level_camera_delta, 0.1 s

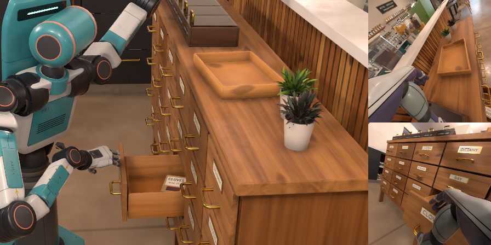R -237 991 1741, 10 82 57, 79 -41 46, 69, tips 15 8 122, 22 96 121, 4 88 123, -13 87 120, -26 87 105. L 85 392 1930, 0 100 0, -80 0 60, 93, tips 15 10 122, 21 -103 119, 4 -105 123, -13 -106 119, -28 -102 98. Camera 1572, 2 42 91, 100 -4 0

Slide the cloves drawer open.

R514465500496497510518t500489500i500508498m500511500r500511500l498516493 L500500500
